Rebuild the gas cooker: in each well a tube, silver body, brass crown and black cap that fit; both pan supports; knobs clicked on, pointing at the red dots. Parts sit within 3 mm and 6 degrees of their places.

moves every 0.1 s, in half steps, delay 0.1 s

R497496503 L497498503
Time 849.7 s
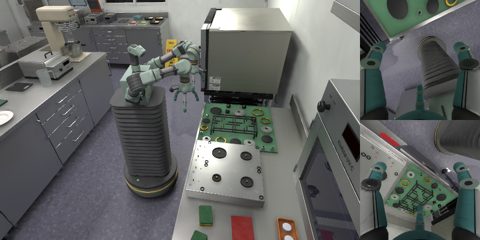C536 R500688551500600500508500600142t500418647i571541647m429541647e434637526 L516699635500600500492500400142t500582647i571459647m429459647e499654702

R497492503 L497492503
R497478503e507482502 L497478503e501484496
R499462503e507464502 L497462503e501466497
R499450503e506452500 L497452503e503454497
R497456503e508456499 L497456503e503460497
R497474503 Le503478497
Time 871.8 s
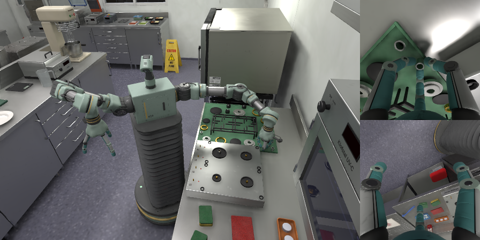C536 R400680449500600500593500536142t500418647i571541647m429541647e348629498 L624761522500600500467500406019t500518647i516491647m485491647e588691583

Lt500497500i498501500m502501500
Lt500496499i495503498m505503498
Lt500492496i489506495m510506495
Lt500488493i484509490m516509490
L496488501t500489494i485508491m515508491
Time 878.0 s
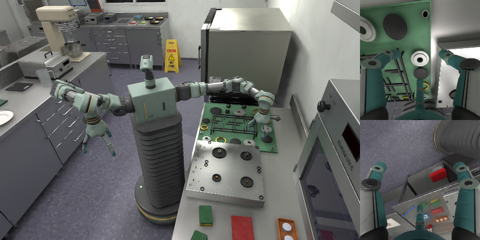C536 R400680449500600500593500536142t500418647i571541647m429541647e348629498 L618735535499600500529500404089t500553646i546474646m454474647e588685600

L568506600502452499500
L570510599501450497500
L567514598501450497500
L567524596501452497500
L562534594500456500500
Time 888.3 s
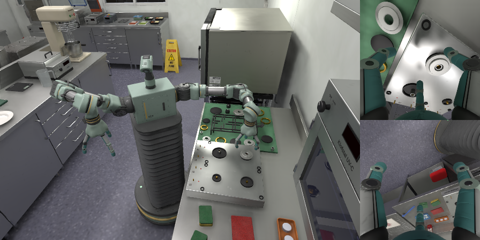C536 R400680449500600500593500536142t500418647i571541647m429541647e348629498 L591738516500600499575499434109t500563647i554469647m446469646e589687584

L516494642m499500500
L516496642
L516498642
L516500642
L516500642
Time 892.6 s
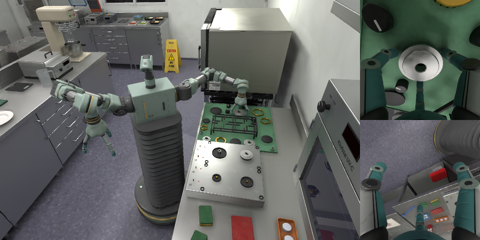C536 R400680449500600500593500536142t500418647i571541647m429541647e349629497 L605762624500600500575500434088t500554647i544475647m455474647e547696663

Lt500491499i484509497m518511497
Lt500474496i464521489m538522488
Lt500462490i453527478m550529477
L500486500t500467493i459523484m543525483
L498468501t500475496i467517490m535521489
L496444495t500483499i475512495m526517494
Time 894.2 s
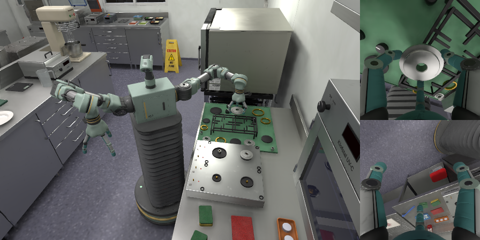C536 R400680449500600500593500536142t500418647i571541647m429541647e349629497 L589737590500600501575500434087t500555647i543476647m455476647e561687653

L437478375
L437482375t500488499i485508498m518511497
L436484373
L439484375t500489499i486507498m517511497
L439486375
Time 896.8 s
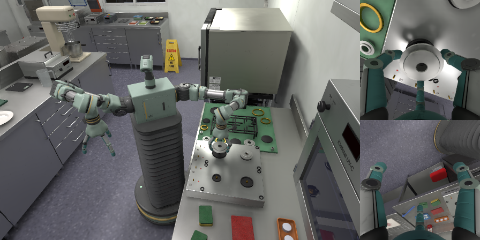C536 R399680449500600500593500536142t500418647i571541647m429541647e348629498 L548738502500600501575501434087t500555647i543477647m455476647e585688561

L499536504
L501534504
L501528502
L499522503
L498514501t499488500i487508498m516512497
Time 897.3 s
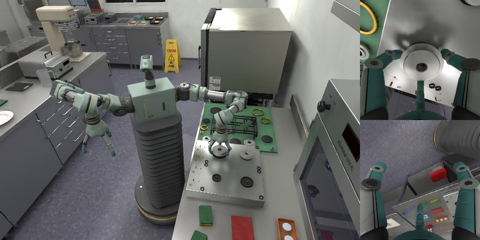C536 R400680449500600500593500536142t500418647i571541647m429541647e348629498 L548745502500600501575500434087t500555647i543477647m455476647e585692562

hold
L499500503
L499498503
Lt499486499i485509497m518513496
Lt499485499i484510497m519513496
Lt499485499
Lt500493500i492505499m510507499
Lt500500501i500499500m500500501
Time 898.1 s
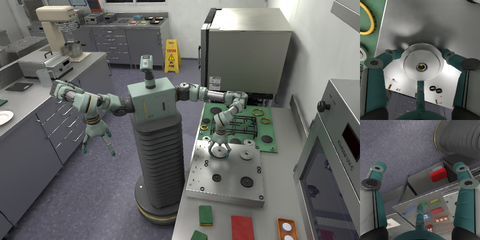C536 R399680449500600500593500536142t500418647i571541647m429541647e348629498 L548746502500600500575500434088t500556647i544477647m455476647e585693562

L499494503t500502500i501499500m499499500
L499492503t500502500i502498500m498499500
L499482503t500503500i503498500m497498500
L501466504t500507500i510494500m492495500
L509454516t500507500i510494500m492494500
L527448538t500503500i507495500
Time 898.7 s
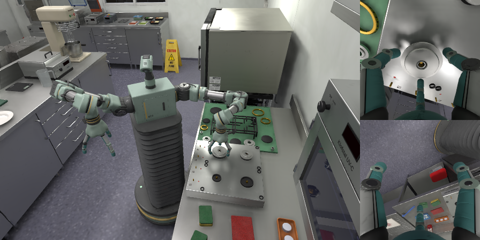C536 R399680449500600500593500536142t500418647i571541647m429541647e348629498 L548742502500600500575500434105t500564647i552472647m448471647e585691562

L548452564i503497500
L567462590
L578476605i500499500
L585486614
L587494615
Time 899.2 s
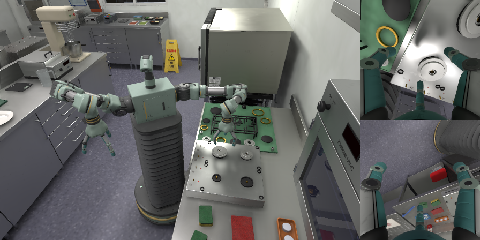C536 R399680449500600500593500536142t500418647i571541647m429541647e348629498 L561735519500600500575500434110t500563647i554469647m445469647e589687583

L585498614
L585502614
L585504614
L585504614
L585506614
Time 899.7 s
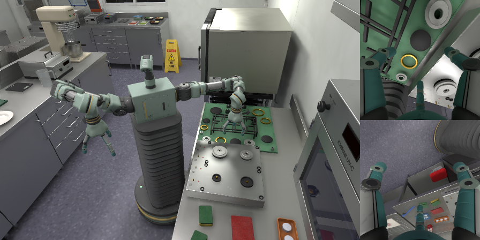C536 R400680449500600500593500536142t500418647i571541647m429541647e348629497 L581736545499600500575500434110t500563647i554469647m445469647e585688612

L585506614
L585506614e463504594
L585508614e462506586
L584508612
L584510612
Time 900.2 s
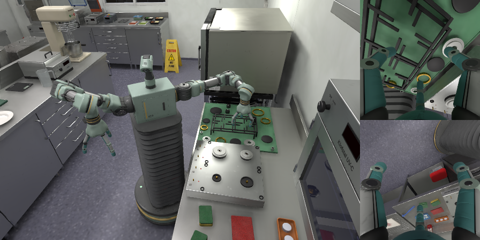C536 R400680449500600500593500536142t500418647i571541647m429541647e348629497 L599738568499600500575500434110t500563647i554469647m445469647e577688632

L584510612
L585510614
L583510614e474496538
L583510614e478500530
L582512612
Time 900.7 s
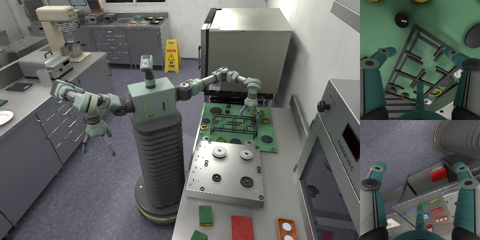C536 R400680449500600500593500536142t500418647i571541647m429541647e349629497 L615741589499600500575501434110t500563647i554469647m445469647e570687642

L584514612
L584516612
L582516610
L578518605e512504484
L570518595
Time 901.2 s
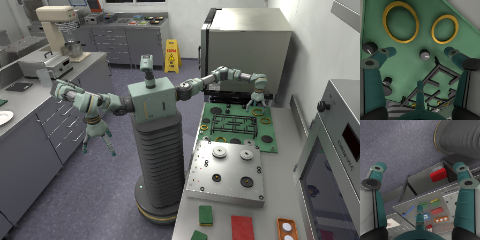C536 R400680449500600500593500536142t500418647i571541647m429541647e349629497 L634745613499600500575501434110t500563647i554469647m445469647e570686642

L560520582
L545520563
L529522545
L515516527
L506508513
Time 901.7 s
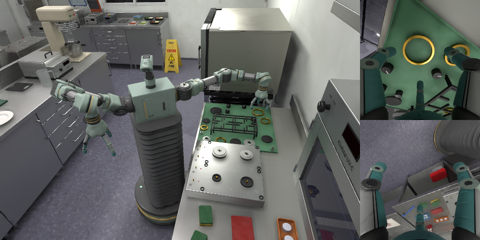C536 R400680449500600500593500536142t500418647i571541647m429541647e349629497 L642750624499600500575501434110t500563647i554469647m445469647e574687637

L499500504499500498500
L498498501
hold
hold
hold
L498508501
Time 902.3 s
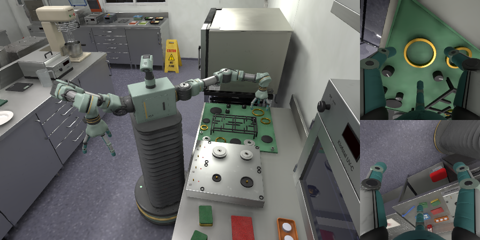C536 R400680449500600500593500536142t500418647i571541647m429541647e349629497 L643750624500600500575500434110t500563647i554469647m445469647e574688637

L499518503
L499530503
L497536503
L498538501
L496536501
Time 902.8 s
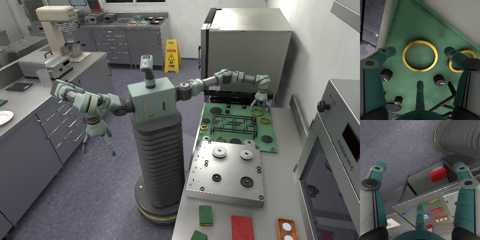C536 R400680449500600500593500536142t500418647i571541647m429541647e349629497 L643757625500600500575500434110t500563647i554469647m445469647e574690637

L498530501
L496526501
L499520503
L496514501
L498506501
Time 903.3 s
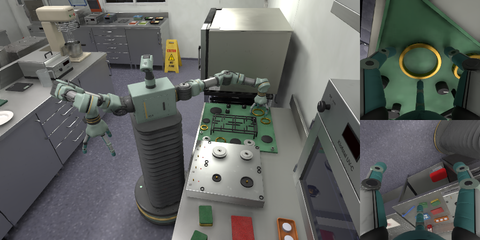C536 R400680449500600500593500536142t500418647i571541647m429541647e349629497 L643763625500600500575500434110t500563647i554469647m445469647e574691636

hold
hold
hold
Lt500492500i493504500m507503500
Lt500488500i490506500m510505500
Lt500489499m510505500
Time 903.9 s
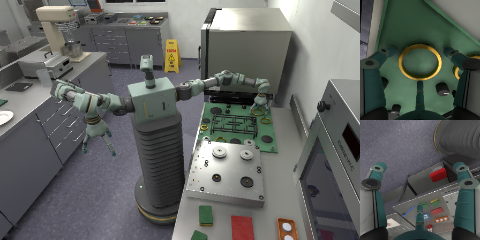C536 R400680449500600500593500536142t500418647i571541647m429541647e349629497 L643763624500600500575500434096t500555647i549472647m451471647e575692636

Lt500492500i487507500m513508500
Lt500477496i469518493m531518493
Lt500463491i453527482m547527482
L498488501t500462489i453527480m547527480e497504503
L498470501t500467491i458524484m543524484e494498506
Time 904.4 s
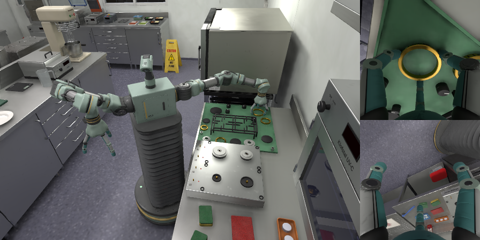C536 R400680449500600500593500536142t500418647i571541647m429541647e349629497 L643763625500600500575500434086t500551647i544475647m456474646e574692636

L491446492t500474495i466520490m535520490e492490513
L478424478t500482497i474515494m526516494
L460414454t500489499i483510498m517511498
L439418429t500497500i492504500m507505500
L424430407t500499500i496502500m504503500
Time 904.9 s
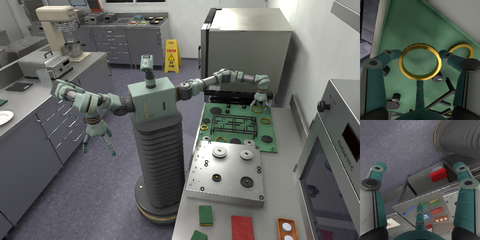C536 R400680449500600500593500536142t500418647i571541647m429541647e348629497 L637748616500600500575500434088t500553646i545475647m455474647e571688641

L416444395t500499500i497501500m503502500e482490523
L412454390t500494500i492504499m508504499e494498508
L411460388t500487499i484509498m516509498e500504500
L410464388t500483499i479512497m521512497
L409468386t500485498i481511497m520511497
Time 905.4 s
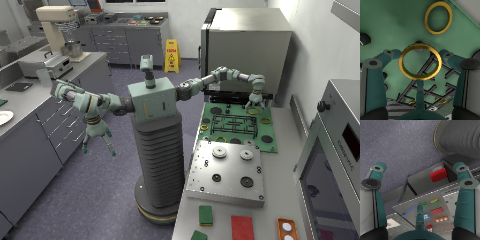C536 R400680449500600500593500536142t500418647i571541647m429541647e349629497 L619740593501600500575500434087t500552647i544475647m455475647e569687644

L407472387t500488499i485509498m517509498
L409474386t500491500i488507499m513508499
L409476386t500493500i490506499m510507499e535508451
L409476386t500494500i492505500m509506500e541510437
L408478385t500491499i490506499m511506499
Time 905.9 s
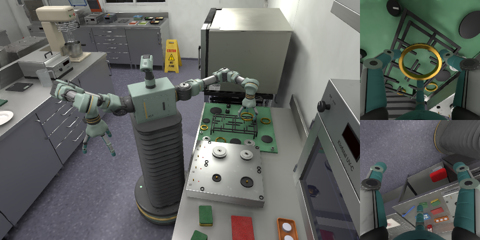C536 R400680449500600500593500536142t500418647i571541647m429541647e349629497 L603736572501600500575500434088t500553647i545475647m455475647e575687636

L409478386t500488499i486508498m514508498
L406480385t500486499i483510498m517510498
L407480387t500487499i484510498
L406482385t500489499i486509498m515510498
L409482386t500490499i487508498m513509498
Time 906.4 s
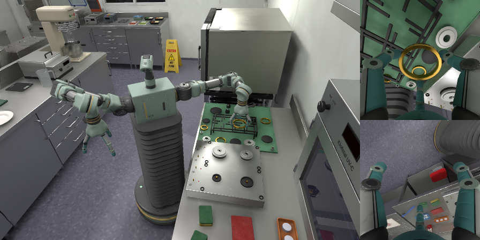C536 R400680449500600500593500536142t500418647i571541647m429541647e349629497 L584732548501600500575500434087t500552647i545476647m455474647e584687617

L408484385t500491500i488507499m512508499
L408486385i489506499m511508499
L406488385m511507499e514492355
L407492387t500489499i487508498m514509498
L410494388t500486499i484509498m516510498
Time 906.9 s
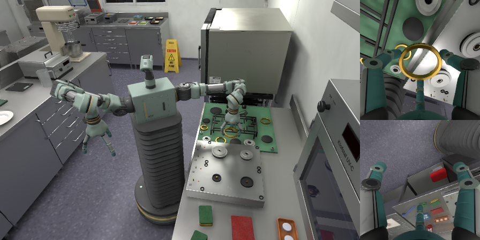C536 R400680449500600500593500536142t500418647i571541647m429541647e348629498 L566731524500600500575500434088t500553647i545476647m455475647e589686588

L413500392t500486498i484510497m517511497
L420506402i484509498m516510498
L431516415t500487499i485509498m515510498
L449522439t500490499i487508498m514509498
L467528462t500491500i489507499m512508499
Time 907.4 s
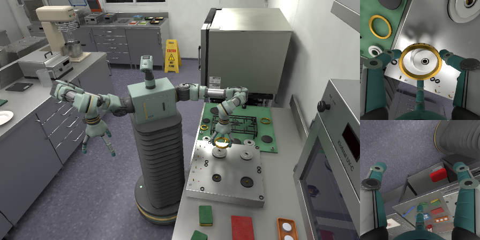C536 R399680449500600500593500536142t500418647i571541647m429541647e348629498 L550733504500600501575500434087t500553647i545476647m455475647e585687563

L484524482t500492500i490507499m511507499
Li491506499m510507499
Lt500488499i488507499m513508499
Lt500486499i485509498m516510498
L499496503t500485499i484510498m517511498
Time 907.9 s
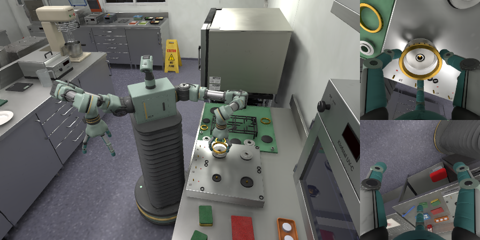C536 R399680449500600500593500536142t500418647i571541647m429541647e348630498 L548736501500600500575500434087t500553647i545476647m455475647e585689560

Lt500486499i484509498m516510498
Lt500487499i485509498m515510498
Lt500488499i487508498m514509498
Lm513509498
Lt500489499i488508499
L499502503m512509499
L501514504
L501524504
L501528504t500488499i487508498m513509498
L499524503i486509498m514510498
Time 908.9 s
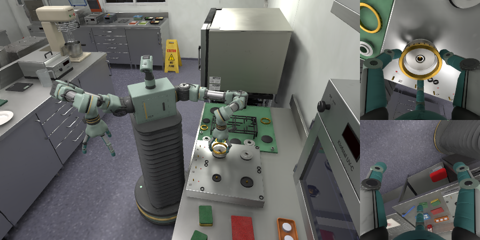C536 R399680449500600500593500536142t500418647i571541647m429541647e348630498 L548739501500600500575500434088t500553647i545476647m455475647e585691561

L499518503
L499510503
hold
Li487508498
hold
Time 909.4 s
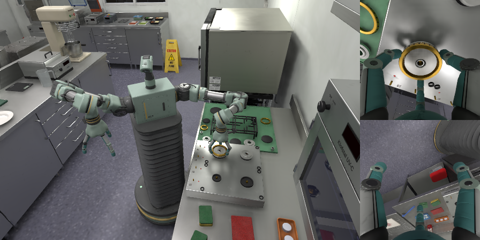C536 R399680449500600500593500536142t500418647i571541647m429541647e348630498 L548743501500600500575500434087t500553647i545476647m455475647e585693561

hold
Lt500494500i494504500m507505500
Lt500501500i500500501m501500500
Lt500502500i501499500m499499500
Lt500503500i502499500m498499500
Lt500503500i503498500m497498500
Lt500506500i507496500m494496500
Lt500504500i506496500
hold
Li501498499
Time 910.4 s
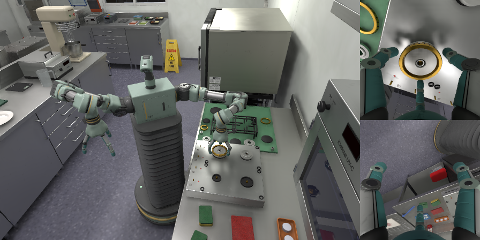C536 R399680449500600500593500536142t500418647i571541647m429541647e348630498 L548743501500600500575500434104t500560647i552470647m448470647e585693561

Lm500499500
L499496503
L499494503
L501484504
L504468507
L519456519
L540454540
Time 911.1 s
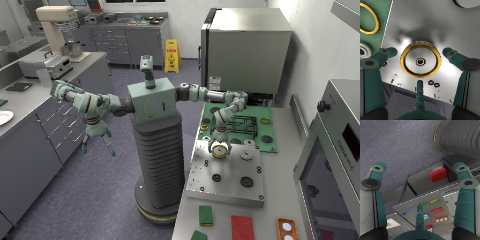C536 R399680449500600500593500536142t500418647i571541647m429541647e348630498 L549739502500600500575500434104t500560647i552470646m448470647e585691562

L564458561500502500500
L583466583500506500500
L595472593500508500500
L601478600500510500500
L603482599500510500500
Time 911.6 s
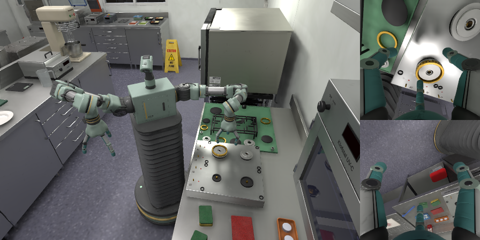C536 R399680449500600500593500536142t500418647i571541647m429541647e348630498 L566732517500600500572500431104t500560647i552470646m448470647e588687583

L603484599500512500500
L603486599502512499500
L603486599502512499500
L601488600502512499500
L601490600500512500500
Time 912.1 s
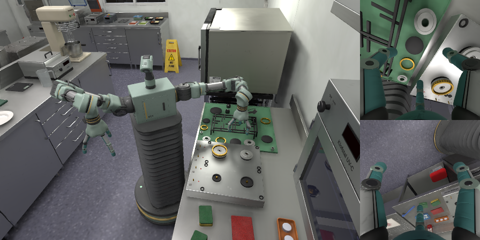C536 R400680449500600500593500536142t500418647i571541647m429541647e348630498 L587730538500600500566500425104t500560647i552470646m448470647e587687606

L601492600499512498500
L603494599499512498500
L601494600501510497500
L603496599501510497500
L601498600499512498500
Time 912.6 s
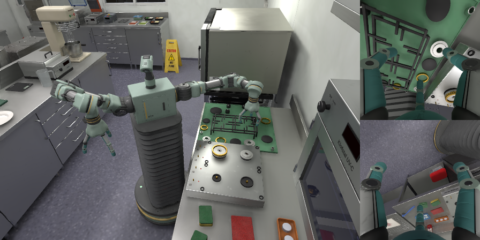C536 R400680449500600500593500536142t500418647i571541647m429541647e349630497 L609729558500600500560500420104t500560647i552470646m448470647e582688621

L601502600500512500500
L601504600500512500500
L603508599502512499500
L601516598501512497500
L599524598501512497500
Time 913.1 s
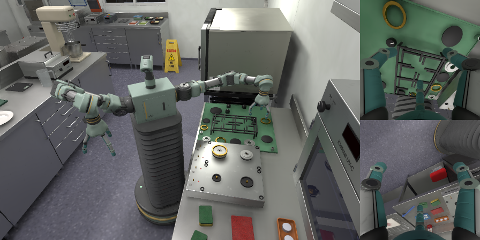C536 R400680449500600500593500536142t500418647i571541647m429541647e349630497 L633731580499600500553500415104t500560647i552470646m448470647e580687625

L593538592499510498500
L586554584499510498500
L568568567
L546574546501506497500
L526566527
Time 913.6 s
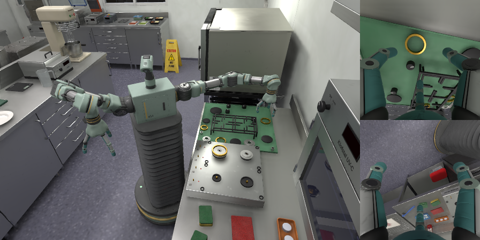C536 R400680449500600500593500536142t500418647i571541647m429541647e349630497 L647742594499600500548500412104t500560647i552470646m448470647e582688621

L511552513
L502532508
L499516504
hold
hold
